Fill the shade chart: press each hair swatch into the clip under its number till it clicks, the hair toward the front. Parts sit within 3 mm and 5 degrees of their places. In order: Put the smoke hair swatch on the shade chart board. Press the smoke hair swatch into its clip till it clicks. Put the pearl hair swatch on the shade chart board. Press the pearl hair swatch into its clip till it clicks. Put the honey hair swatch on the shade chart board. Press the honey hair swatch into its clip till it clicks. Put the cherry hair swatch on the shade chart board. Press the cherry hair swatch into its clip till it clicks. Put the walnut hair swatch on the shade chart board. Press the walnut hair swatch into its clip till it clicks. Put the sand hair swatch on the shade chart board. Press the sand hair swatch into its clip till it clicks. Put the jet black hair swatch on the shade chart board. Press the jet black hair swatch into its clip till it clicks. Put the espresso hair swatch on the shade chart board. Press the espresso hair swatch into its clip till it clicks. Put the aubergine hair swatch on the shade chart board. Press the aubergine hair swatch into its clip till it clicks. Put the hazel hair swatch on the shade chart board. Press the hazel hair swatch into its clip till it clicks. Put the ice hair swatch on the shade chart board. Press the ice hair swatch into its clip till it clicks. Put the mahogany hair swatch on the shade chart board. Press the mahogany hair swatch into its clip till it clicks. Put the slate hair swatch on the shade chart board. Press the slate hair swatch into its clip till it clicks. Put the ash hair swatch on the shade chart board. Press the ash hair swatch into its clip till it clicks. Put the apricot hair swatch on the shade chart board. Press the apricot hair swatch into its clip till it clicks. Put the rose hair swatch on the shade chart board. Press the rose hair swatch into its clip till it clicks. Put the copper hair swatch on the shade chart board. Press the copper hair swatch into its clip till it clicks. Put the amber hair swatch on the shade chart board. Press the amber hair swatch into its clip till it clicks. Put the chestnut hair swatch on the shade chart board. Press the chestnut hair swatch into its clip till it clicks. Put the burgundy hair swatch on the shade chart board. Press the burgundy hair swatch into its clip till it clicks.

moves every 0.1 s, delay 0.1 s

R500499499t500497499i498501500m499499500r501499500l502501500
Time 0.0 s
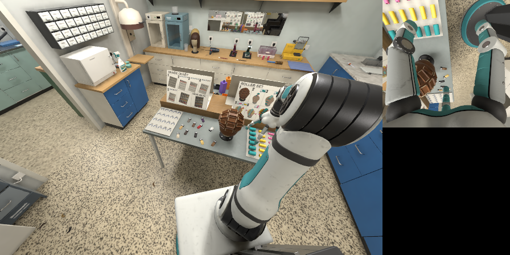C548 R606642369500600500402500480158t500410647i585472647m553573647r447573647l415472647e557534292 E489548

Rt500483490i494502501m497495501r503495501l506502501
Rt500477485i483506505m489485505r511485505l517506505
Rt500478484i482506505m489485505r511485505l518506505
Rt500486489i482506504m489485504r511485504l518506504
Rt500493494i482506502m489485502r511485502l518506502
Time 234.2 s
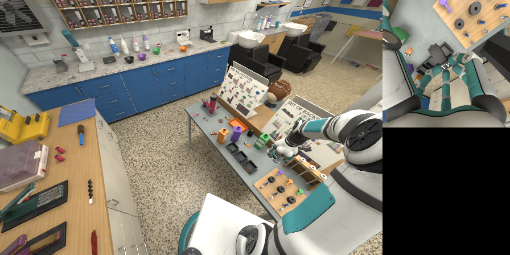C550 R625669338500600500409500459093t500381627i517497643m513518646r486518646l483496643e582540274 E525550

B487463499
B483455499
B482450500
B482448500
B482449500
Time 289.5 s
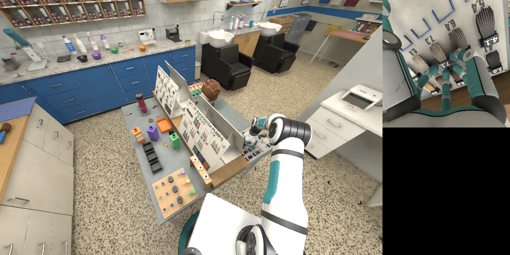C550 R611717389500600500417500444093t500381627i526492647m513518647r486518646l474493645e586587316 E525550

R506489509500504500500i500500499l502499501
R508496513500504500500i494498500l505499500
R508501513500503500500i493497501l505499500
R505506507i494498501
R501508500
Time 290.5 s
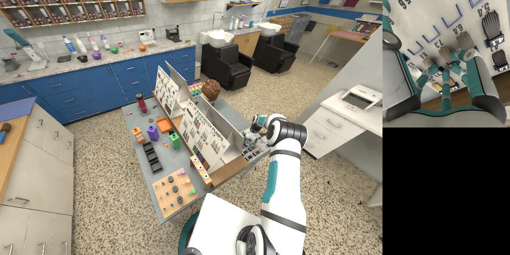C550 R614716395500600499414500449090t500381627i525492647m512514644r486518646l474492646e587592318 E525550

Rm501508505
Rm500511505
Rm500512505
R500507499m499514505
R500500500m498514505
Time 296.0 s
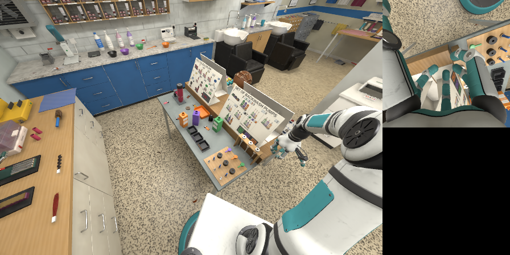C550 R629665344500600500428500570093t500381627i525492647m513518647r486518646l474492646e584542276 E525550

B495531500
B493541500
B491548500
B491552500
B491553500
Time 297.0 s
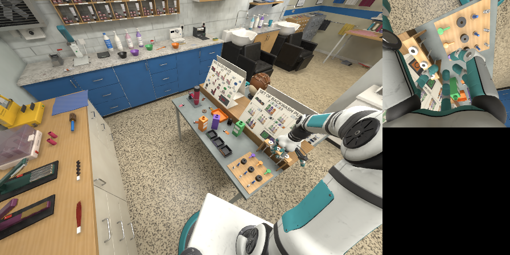C550 R630665343500600500428500570093t500381627i525492647m513518647r486518646l474492646e586542275 E525550

B500508500
B505513500
B511527500
B516541500
B518549499
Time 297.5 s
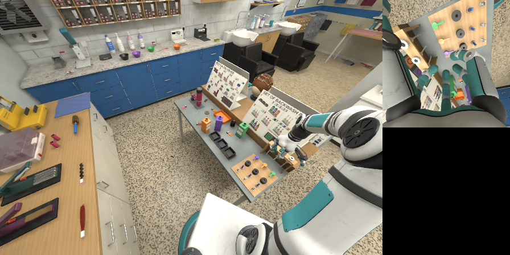C550 R628666344500600500428499570093t500381627i525492647m513518647r486518646l474492646e583542276 E525550

B519552499
B518548499
B515539499
B509525500
B504511500
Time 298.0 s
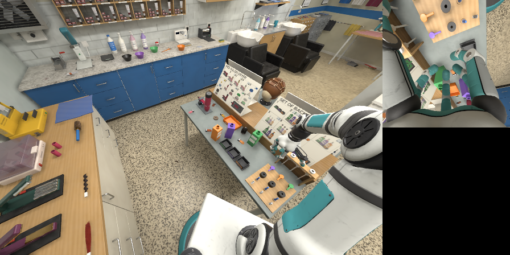C550 R629665343500600500428500570093t500381627i525492647m513518647r486518646l474492646e585542274 E525550

hold
hold
hold
hold
hold
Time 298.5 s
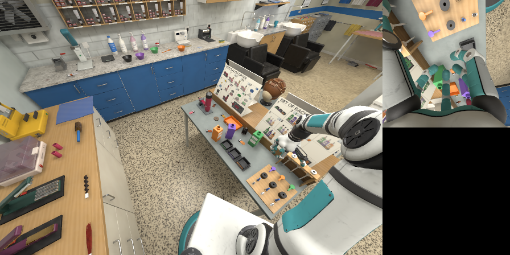C550 R629666344500600500428500570093t500381627i525492647m513518647r486518646l474492646e583542276 E525550

hold
hold
R496505506
R491511514
R484518523
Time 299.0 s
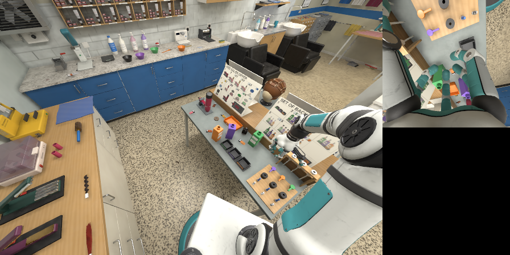C550 R628667346500600500428500570093t500381627i525492647m513518647r486518646l474492646e583542277 E525550

R478523528
R474526530
R472526531
R471526531
R471527531502501501500
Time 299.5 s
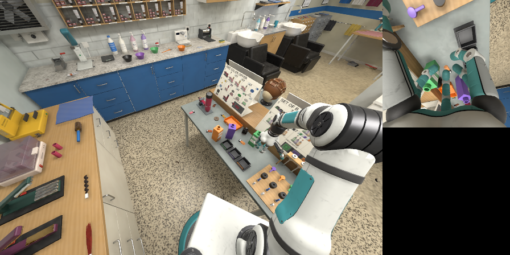C550 R614681362500600499428500570093t500381627i525492647m513518647r486518646l474492646e583550290 E525550

R473527532502503502500
R476527533502504502500
R481527536503504502500
R486527538504504502500
R494526540503504502500
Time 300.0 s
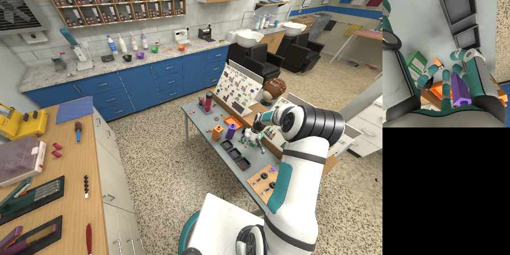C550 R601696381497600503433496574093t500381627i525492647m513518647r486518646l474492646e580564305 E525550

R502525541502503502500
R508523539
R512521534
R511517525
R509513515
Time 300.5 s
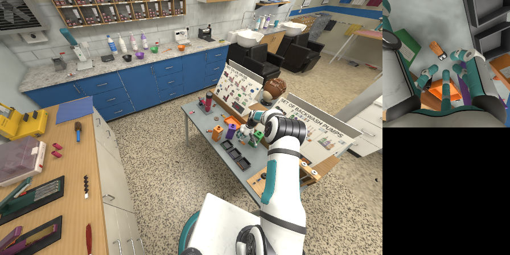C550 R603709401495600504435494576093t500381627i525492647m513518647r486518646l474492646e582586317 E525550

R505507507
R502503501
R501501499
hold
hold
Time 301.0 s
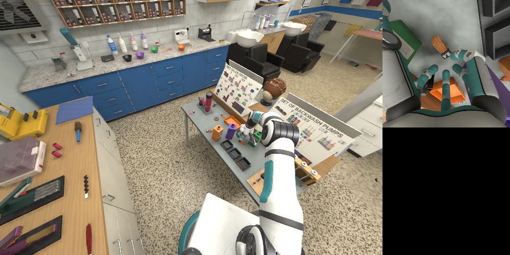C550 R605713405495600505435493576093t500381627i525492647m513518647r486518646l474492646e583594320 E525550

hold
R498505498
R496511497
R497515497
R499514498
R500511498
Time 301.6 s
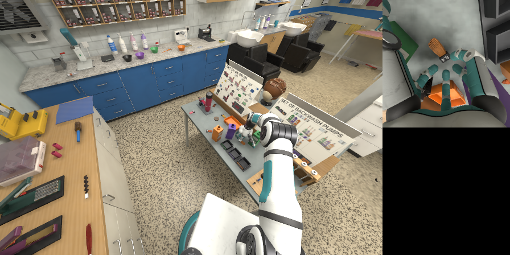C550 R604717404495600505435493576093t500381627i525492647m513518647r486518646l474492646e583596320 E525550

R500506499
hold
hold
R501499499
hold
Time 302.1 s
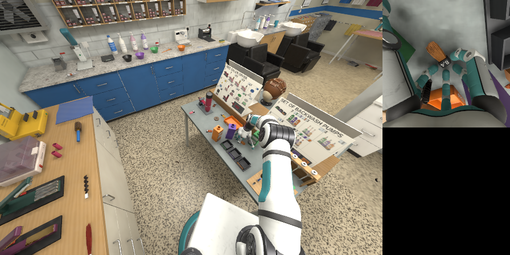C550 R603721404495600505435493576093t500381627i525492647m513518647r486518646l474492646e583599321 E525550

Ri493502501l507502501
Ri491503498l508502499
Ri486504493l514504493
Ri486504493l514505493
Ri486504492l513504492
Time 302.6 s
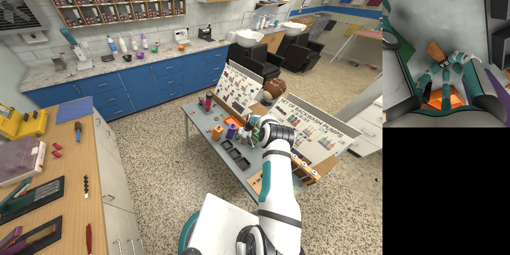C550 R604721404495600505435493576093t500381627i518494645m513518647r486518646l481494645e583599321 E525550

Ri486503492l514503492
Ri486501492l514501492
hold
hold
hold
R500492498
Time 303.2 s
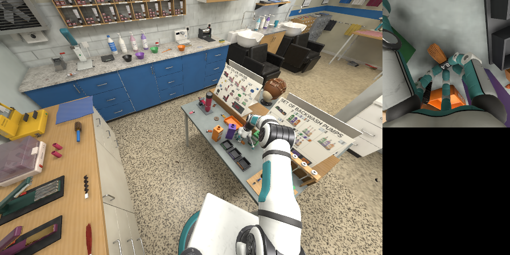C550 R604721404495600505435493576093t500381627i517497644m513518647r486518646l482497644e583599321 E525550

R501483498
R501471497
R502461495
R504454492500499499500
R505451489499498499500
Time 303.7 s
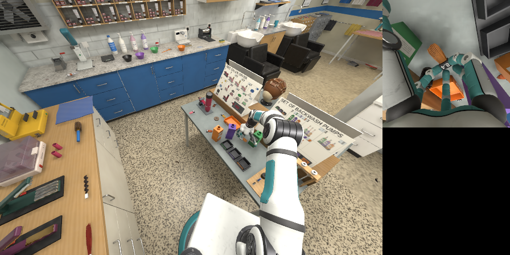C550 R604707403496600505435493576093t500381627i517497644m513518647r486518646l482497644e582590318 E525550

R506450487499498500500
R508451486499498500500
R509452484499498499500
R510453480498497499500
R513456476
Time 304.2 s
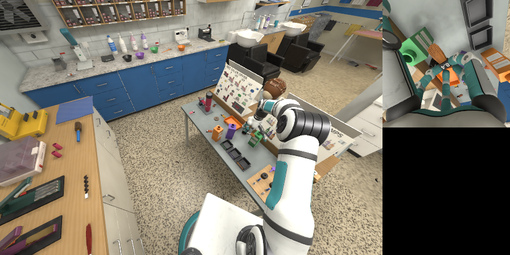C550 R608681396497600504432495573093t500381627i517497644m513518647r486518646l482497644e581571309 E525550

R516462472499498499500
R520473466499497499500
R522483461
R524491458498498500500
R524494456498498499500
